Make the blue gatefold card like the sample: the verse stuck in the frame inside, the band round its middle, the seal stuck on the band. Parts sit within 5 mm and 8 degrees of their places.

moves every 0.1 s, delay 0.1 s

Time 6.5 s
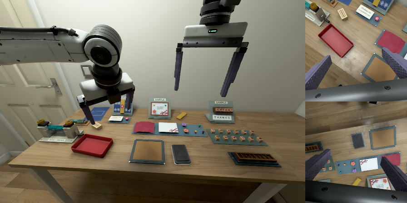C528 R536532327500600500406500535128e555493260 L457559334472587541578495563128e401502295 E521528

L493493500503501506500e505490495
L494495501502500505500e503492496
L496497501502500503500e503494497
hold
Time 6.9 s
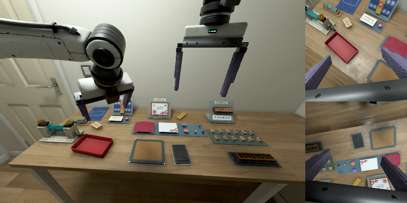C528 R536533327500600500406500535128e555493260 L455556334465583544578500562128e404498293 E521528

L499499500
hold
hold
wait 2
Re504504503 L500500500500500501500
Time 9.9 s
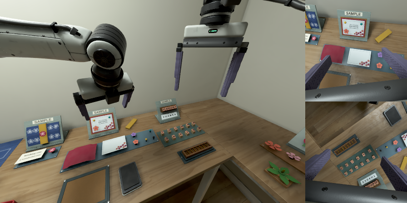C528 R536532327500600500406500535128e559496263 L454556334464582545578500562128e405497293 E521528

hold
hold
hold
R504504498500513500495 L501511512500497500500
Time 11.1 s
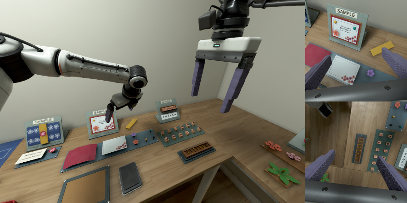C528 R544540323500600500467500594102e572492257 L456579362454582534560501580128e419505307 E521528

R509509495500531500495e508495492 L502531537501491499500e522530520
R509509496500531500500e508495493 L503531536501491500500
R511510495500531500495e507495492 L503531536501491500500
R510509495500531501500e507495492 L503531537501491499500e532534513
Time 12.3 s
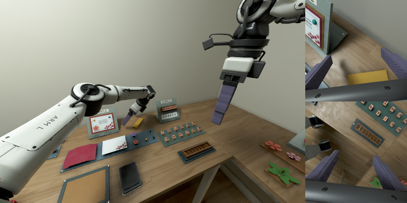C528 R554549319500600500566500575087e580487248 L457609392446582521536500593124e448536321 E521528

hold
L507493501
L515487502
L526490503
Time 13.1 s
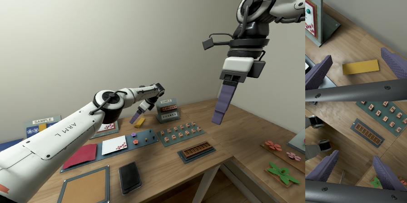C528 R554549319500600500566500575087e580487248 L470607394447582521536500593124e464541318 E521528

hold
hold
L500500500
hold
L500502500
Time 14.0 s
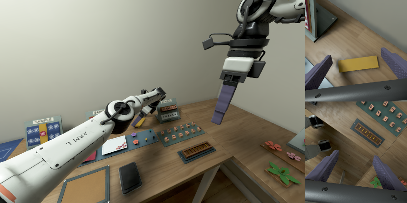C528 R554549319500600500566500575087e580487248 L472614394446582520535500594124e472549315 E521528

L499509500
L500505500
hold
hold
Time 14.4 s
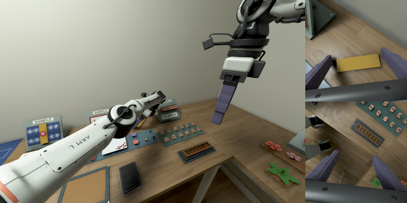C528 R554549319500600500566500575087e580487248 L472618394446582520535500594124e474552314 E521528

L500500500500500500474
hold
hold
hold
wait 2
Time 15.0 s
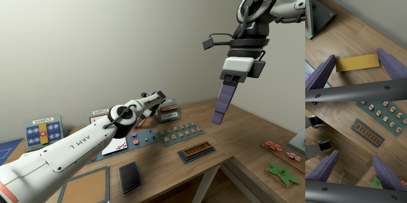C528 R554549319500600500566500575087e580487248 L472618394446582520535500593105e474552314 E521528

hold
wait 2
R504504498500514500496e505502499 L501483501502496497500e490483506
R508509496500527500491e510502497 L502467500504491494500e481469510
R510510495500531500500e512503496 L505467494504486492500
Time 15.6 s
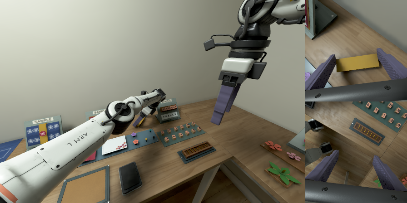C528 R555551318500600500577500564087e581487248 L472612394448583520531497595104e472549315 E521528

R510509495500531500487e512502496 L510476488504481491500
R510510495500531500500e512503496 L516483484505476490500
R510510495500531500496e511503496 L519487481505474489500
R510509495500531500500e509502496 L519490479504473489500
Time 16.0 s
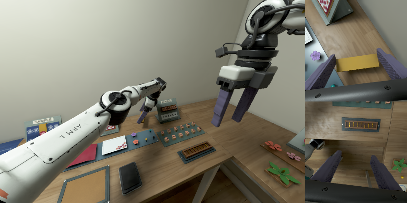C528 R560555316500600500598500522070e586489246 L478602389456589512499486599104e470541316 E521528

R510509495500532500496e510503496 L519490479504473489500
R510509495500532500500e510503496 L520491479504473489500
R510509495500531500500e511505497 L520490478504472488500
R510509495500531500500e510504496 L520490478504472488500
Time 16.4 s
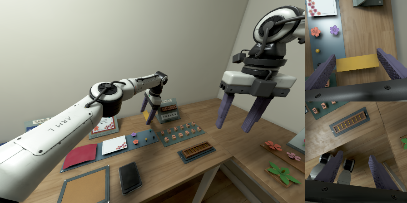C528 R564559314500600500596500473066e591490244 L487598380468595502457484589104e465534317 E521528

R509509495500531500500e511505497 L520490479504472488500
R510509496500531500500e509503496 L520490479504472488500
R510510495500531500500e509504496 L520490479504473488500
R510509495500531500500e509505496 L520491479504473488500
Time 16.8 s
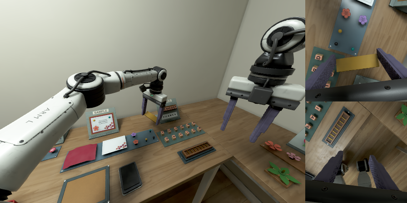C528 R569564312500600500573500432066e596492242 L496594370486599500421489561103e452528319 E521528

R510510495500531500500e510506497 L521490480503472489500
R510510495500531500500e511506496 L520490479501472490500
R510510495500531500500e510507497 L520490479499472491500
R510509495500531500500e510506496 L520490479495473492500
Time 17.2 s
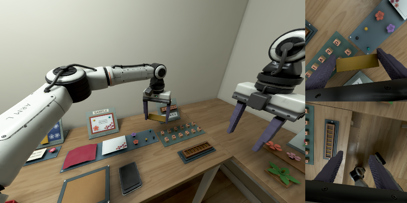C528 R573568310500600500533500406066e600494240 L505589361502600501403501522103e442523319 E521528

R510509495500531500500e507504496 L521490480490473493500
R510509496500532500500e509506496 L520491480488473493500
R509509496500529500500e508505497 L520491479488473493500
R505505497500517500500 L520490479489473493500
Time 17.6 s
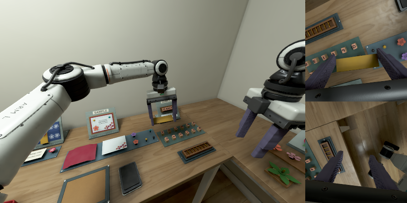C528 R578572308500600500485500401066e604497238 L514585352515599491403513480103e441522318 E521528

R501501499500506500500 L520490479489473493500
L520490480488473493500
L520490480488473493500
L520490479489473494500
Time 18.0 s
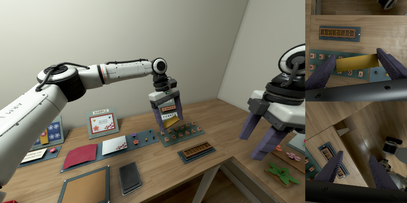C528 R578573307500600500475500403066e606497237 L524580343530594483422515440103e438523318 E521528

L520490479489473494500
L520490479488473493500
L520490479488474493500
L519490480489475493500e488493496
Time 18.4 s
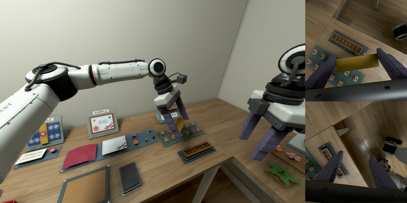C528 R578573307500600500475500403066e605497237 L533576333546587484455508411103e432522318 E521528

L517491483490477494500e490490495
L510495489494486497500
L503499497498496499500
hold
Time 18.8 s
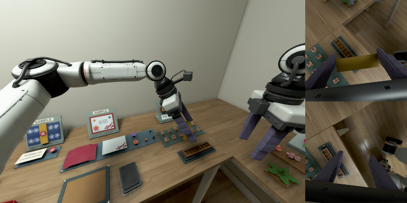C528 R578573307500600500475500403066e605497237 L539573327556582488480500402103e428519316 E521528

hold
hold
B500500503
L500500500 B500500507
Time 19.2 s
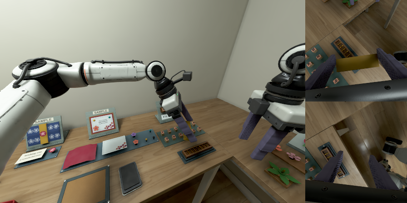C528 R578573307500600500475500403066e605497237 L538573327556582488480500402103e428519316 E521528

B500500511
B500500516
B500500521
B500500526
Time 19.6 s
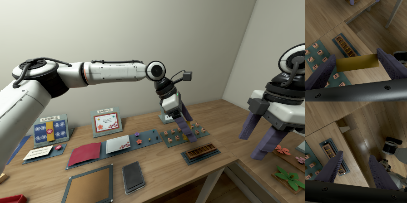C528 R578573307500600500475500403066e606497236 L538573327556582488480500402103e429519316 E521528

B500500530
L499500500 B500500535
B500500539
R499500501 L499500500500499500500 B500500543
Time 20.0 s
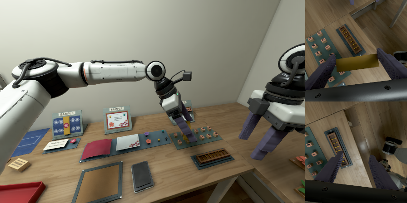C528 R578573307500600500475500403066e606497236 L538573327556582488480500402103e430519317 E521528

B500500547
B500500551
B500500554
B500500558
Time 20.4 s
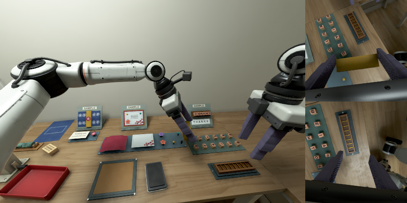C528 R578573307500600500475500403066e606497235 L538573327556582489481500402103e430519317 E521528

L500500500 B500500562
B500500565
B500500568
B500500570
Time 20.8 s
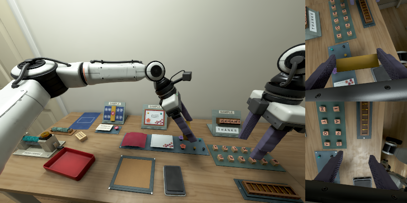C528 R578573307500600500475500403066e606497235 L538573327556582489481500402103e430519317 E521528

B500500573
B500500575
L499500500 B500500577
B500500579
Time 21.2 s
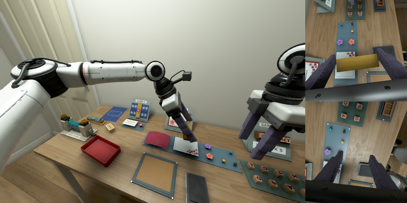C528 R578573307500600500475500403066e606497234 L538573327556582489481500402103e431519318 E521528

R499500500 B500500581
L500500500 B500500582
B500500583
B500500583
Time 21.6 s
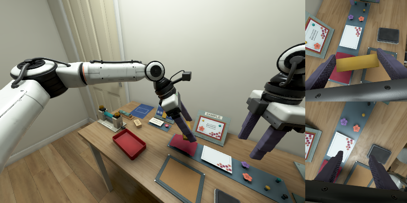C528 R578573307500600500475500403066e606497234 L538573327556582489481500402103e431519318 E521528

B500500584
B500500584
B500500584
B500500584
